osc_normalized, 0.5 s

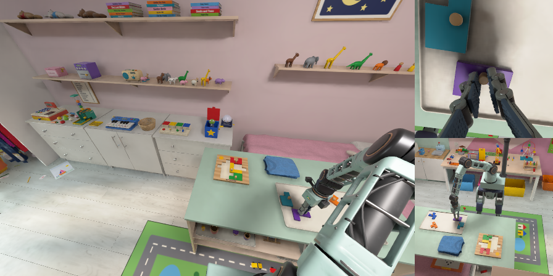R 442 -301 40, 0 0 -100, 41 -91 0, 14. Base. Camera 5 150 811, 78 14 -61, 17 -98 0

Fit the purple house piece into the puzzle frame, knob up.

[-0.003, 0.000, 0.062, 0.000, 0.000, 0.000, 0.85, 0.000, 0.000, 0.000]
